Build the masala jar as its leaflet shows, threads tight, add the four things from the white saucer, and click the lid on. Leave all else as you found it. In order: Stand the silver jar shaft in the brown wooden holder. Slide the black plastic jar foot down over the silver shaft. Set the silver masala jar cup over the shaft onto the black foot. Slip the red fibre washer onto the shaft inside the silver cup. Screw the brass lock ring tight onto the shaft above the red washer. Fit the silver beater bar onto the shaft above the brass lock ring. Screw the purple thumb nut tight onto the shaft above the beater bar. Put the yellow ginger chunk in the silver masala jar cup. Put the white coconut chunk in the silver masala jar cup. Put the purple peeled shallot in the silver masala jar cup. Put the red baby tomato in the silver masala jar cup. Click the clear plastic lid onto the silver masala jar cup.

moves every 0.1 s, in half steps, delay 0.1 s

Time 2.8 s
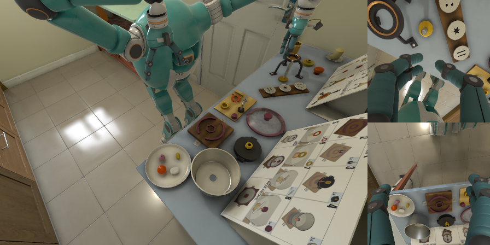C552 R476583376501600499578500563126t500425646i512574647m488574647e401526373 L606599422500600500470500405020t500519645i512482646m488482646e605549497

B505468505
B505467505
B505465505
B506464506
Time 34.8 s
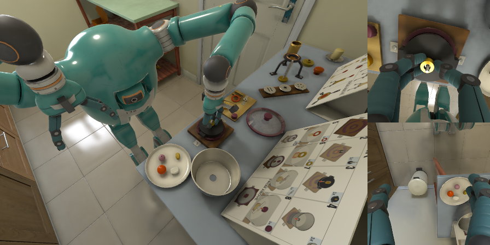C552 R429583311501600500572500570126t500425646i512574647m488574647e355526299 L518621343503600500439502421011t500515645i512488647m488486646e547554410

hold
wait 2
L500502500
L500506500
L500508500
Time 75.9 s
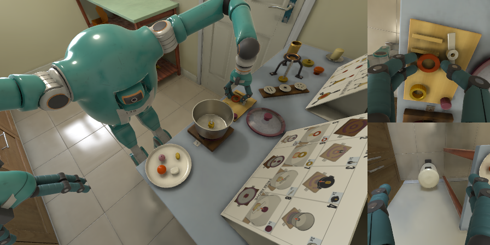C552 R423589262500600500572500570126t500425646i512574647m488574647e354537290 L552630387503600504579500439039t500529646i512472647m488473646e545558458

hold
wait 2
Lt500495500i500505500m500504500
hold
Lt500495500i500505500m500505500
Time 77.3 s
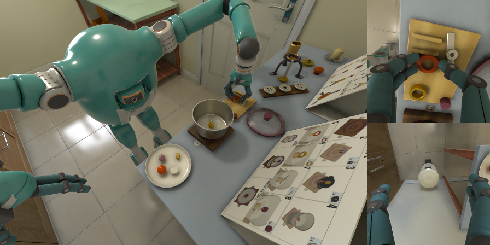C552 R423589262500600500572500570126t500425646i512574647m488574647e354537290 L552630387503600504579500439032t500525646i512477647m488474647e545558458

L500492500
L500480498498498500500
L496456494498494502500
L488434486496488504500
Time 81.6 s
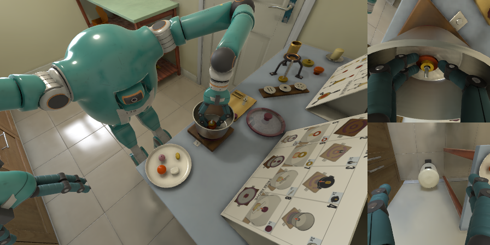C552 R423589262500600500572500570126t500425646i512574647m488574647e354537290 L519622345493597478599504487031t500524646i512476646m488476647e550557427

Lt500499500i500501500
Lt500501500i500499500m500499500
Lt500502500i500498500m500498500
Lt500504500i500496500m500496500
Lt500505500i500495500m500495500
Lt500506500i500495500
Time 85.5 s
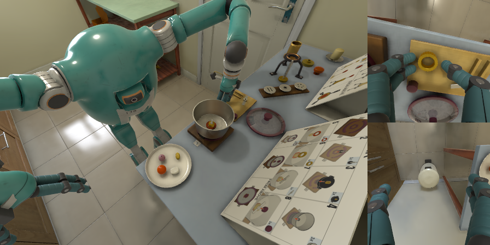C552 R423589262500600500572500570126t500425646i512574647m488574647e354537290 L537629376500600500561500580043t500530646i512470646m488471647e547557449

L500512500
L500510500
L500500500
Li500501500
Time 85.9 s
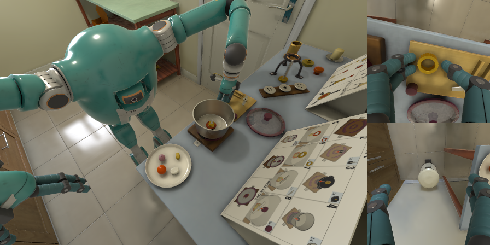C552 R423588262500600500572500570126t500425646i512574647m488574647e354536290 L537631376500600500561500580043t500530645i512470646m488471647e547557449

hold
hold
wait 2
Lt500495500i500504500m500505500
hold
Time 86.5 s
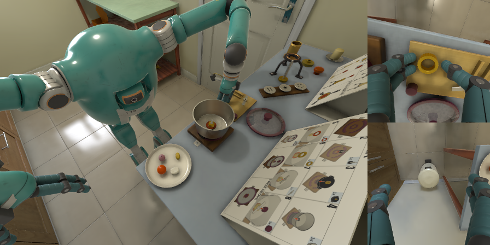C552 R423589262500600500572500570126t500425646i512574647m488574647e354537290 L537631376500600500561500580042t500530645i512471646m488471646e547558449

Lt500495500i500504500
Lt500495500i500504500m500505500
Lt500495500i500504500m500505500
Lt500495500i500504500m500505500
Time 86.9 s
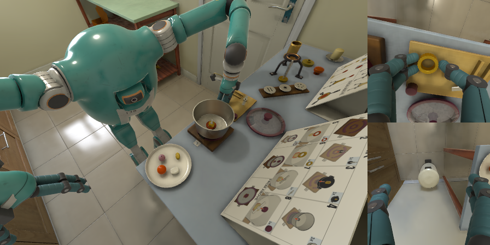C552 R423589262500600500572500570126t500425646i512574647m488574647e354537290 L537631376500600500561500580032t500525645i512475646m488476647e547558449

Lt500500499i500504500m500499500
Lt500498499i500501500m500502499
Lt500494498i500502499m500504498
Lt500491498i500503499m500507498
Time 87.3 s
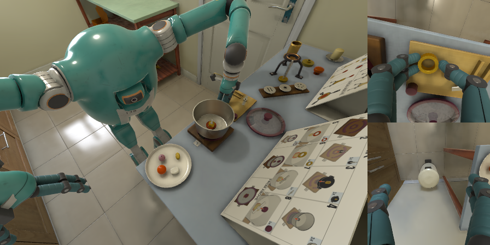C552 R423589262500600500572500570126t500425646i512574647m488574647e354537290 L537631376500600500561500580030t500525645i512478647m488477647e547558449

Lm500506499
Lt500493498i500504499
hold
hold
L500492500
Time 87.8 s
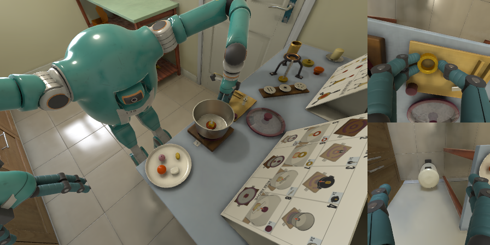C552 R423589262500600500572500570126t500425646i512574647m488574647e354537290 L537631376500600500561500580028t500523645i512478646m488477647e547558449

L500480500
L500456498
L498434498
L496410492500502500500
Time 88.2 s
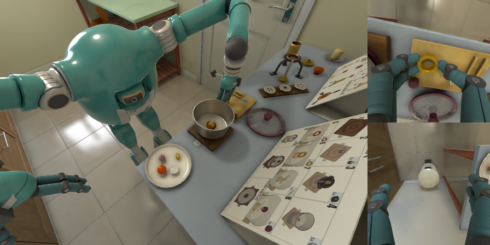C552 R423589262500600500572500570126t500425646i512574647m488574647e354537290 L537624376500600500561500580028t500523645i512478646m488477647e547556450

L489396482
L481396467500502502500
L470408451500504502500e500466444
L459436429e499462418
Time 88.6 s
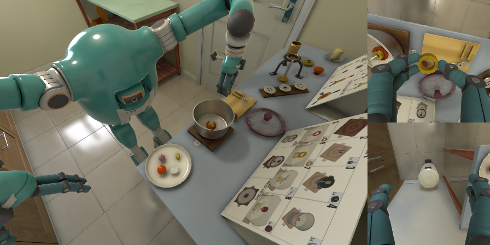C552 R423588262500600500572500570126t500425646i512574647m488574647e354536290 L534603371499600499562501579028t500523645i512478646m488477647e546551447

L451466414500502500500
L449506408500502500500
L451538412500502500500
L459562429500502500500
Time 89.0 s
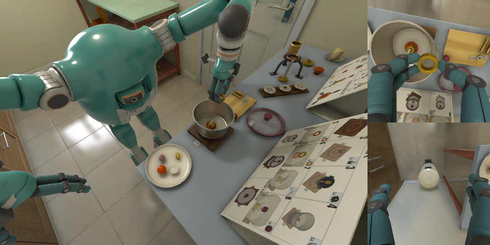C552 R423589262500600500572500570126t500425646i512574647m488574647e354536290 L524598353500600500563501577028t500523645i512478646m488477647e546546427

L470568449
L483556473498502500500
L494534490
L500514500
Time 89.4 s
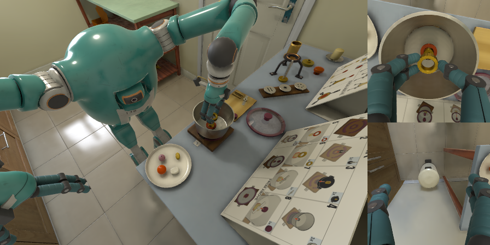C552 R423589262500600500572500570126t500425646i512574647m488574647e354536290 L519610344500600500564500577028t500523645i512478646m488477647e546550413

hold
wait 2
L500502500
L500506502
L500510502500498500500
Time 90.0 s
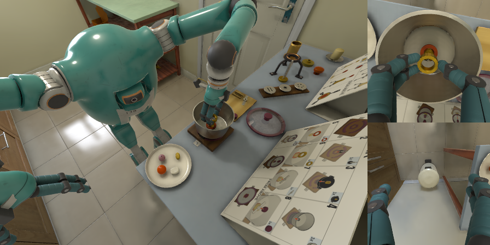C552 R423589262500600500572500570126t500425646i512574647m488574647e354536290 L519612343500600499564501576028t500523645i512478646m488477647e546551413

L500512500
L500512500
L500512502
L500510502
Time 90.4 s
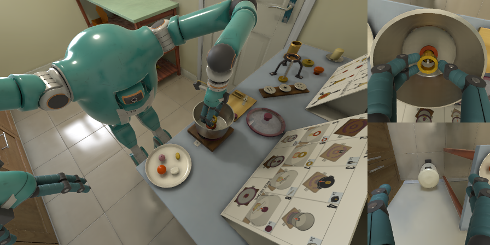C552 R423589262500600500572500570126t500425646i512574647m488574647e354537290 L519614344500600499564501577028t500523645i512478646m488477647e547552413

L500510500502498500500
L500512500
L500512500
L500512500
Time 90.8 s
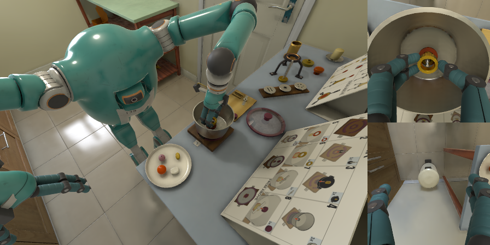C552 R423589262500600500572500570126t500425646i512574647m488574647e354536290 L519617344500600500563500578028t500523645i512478646m488477647e547553413

L500512500
L500512500
L500510500
L500510500
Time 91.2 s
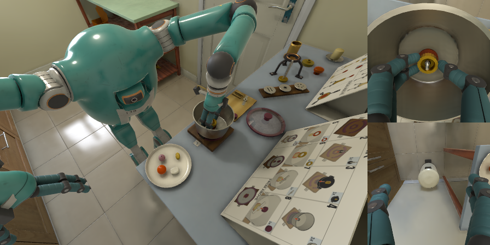C552 R423589262500600500572500570126t500425646i512574647m488574647e354536290 L519620344500600500563500578028t500523645i512478646m488477647e547554413

L500510500
hold
L500500500
hold
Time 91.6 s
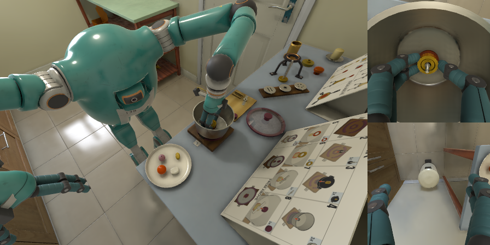C552 R423589262500600500572500570126t500425646i512574647m488574647e354536290 L519621344500600500563500578028t500523645i512478646m488477647e547554412

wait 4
Lt500493498i500505498m500507498
L500502498500508500500t500490497i500508498m500509497
L500502498500546500500m500510497
L500502500500588498500t500489497
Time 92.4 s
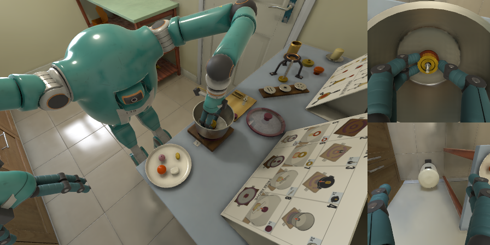C552 R423589262500600500572500570126t500425646i512574647m488574647e354536290 L519621344500600500568500574028t500523645i512478646m488478646e547555412

L500502500500608498500m500509498
L500502500500612500500
L500502500500612500500e502508500
L500502500500612500500
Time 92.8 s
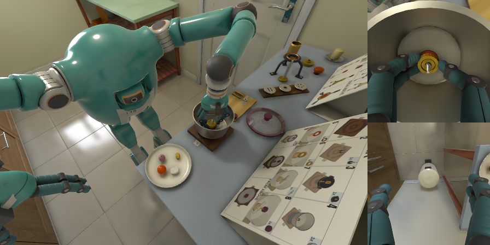C552 R423589262500600500572500570126t500425646i512574647m488574647e354536290 L519621344500600500600500505028t500523645i512479646m488478646e548557412

L498502502500614500500
L500502502500614500500
L500500500500612498500e500506498
L500502500500612498500
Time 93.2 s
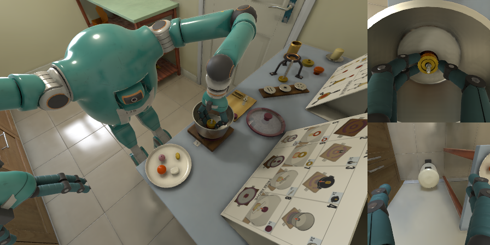C552 R423589262500600500572500570126t500425646i512574647m488574647e354536290 L519621344499600500571500429028t500523646i512479646m488478646e549560412

L500502502500612500500
L500500502500612500500
L500502502500614500500e502506502
L500502502498614498500
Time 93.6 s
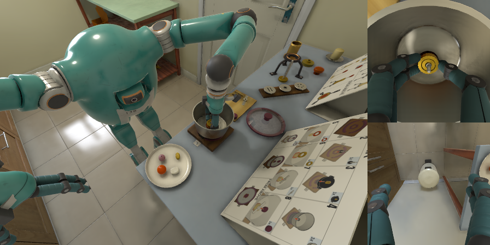C552 R423589262500600500572500570126t500425646i512574647m488574647e354537290 L519621343500600500496500400028t500524646i512479646m488478646e549562412

L500500502498612498500
L502500502500612498500
L502502502502612500500
L502502502500612500500e502508502
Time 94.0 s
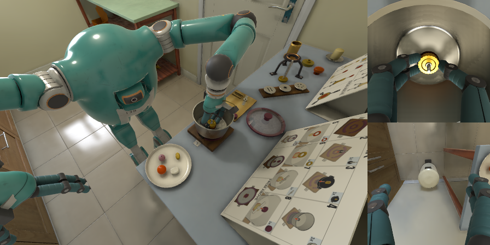C552 R423589262500600500572500570126t500425646i512574647m488574647e354536290 L518621343500600500423500436028t500524646i512479646m488479646e550564412

L502500502500612500500
L502500502500612498500
L502502502500614498500e500504498
L502500502500614498500
